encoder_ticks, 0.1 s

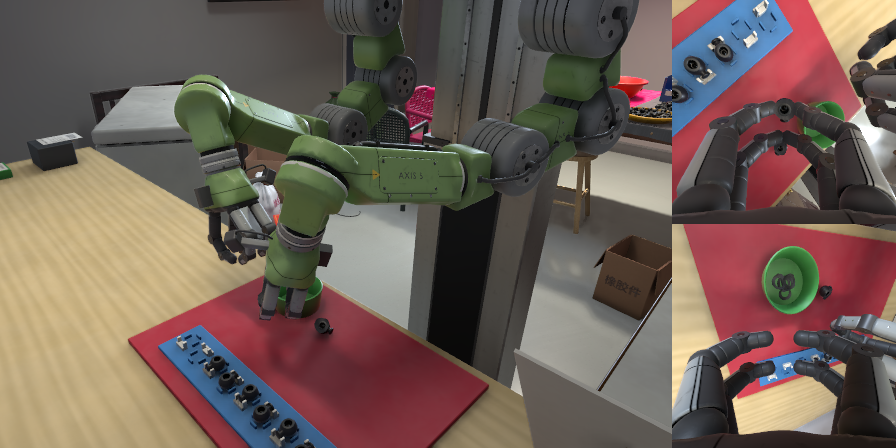R joints -1 -28 77 66 147 144 44, 452 -93 110, 3 38 -93, -1 93 38, 19, tips 19 -18 131, 18 18 130, -18 18 131, -18 -18 130. L joints -14 -24 89 37 66 -121 109, 467 1 88, -4 -40 -91, -64 -69 33, 15, tips 18 16 146, 18 -16 147, -18 -7 143, -18 5 143. Torso joints 692. Base. Camera 808 474 508, -62 -64 -45, -72 70 0
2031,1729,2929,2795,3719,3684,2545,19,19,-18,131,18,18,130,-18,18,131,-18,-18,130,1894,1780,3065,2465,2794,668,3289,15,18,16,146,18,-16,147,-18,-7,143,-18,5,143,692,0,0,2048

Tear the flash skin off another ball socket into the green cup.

2063,1779,2925,2724,3735,3717,2490,18,19,-17,131,18,17,131,-18,18,131,-18,-18,131,1951,1690,3068,2518,2924,653,3103,0,18,2,140,16,5,138,-18,3,139,-18,-4,139,692,0,0,2048
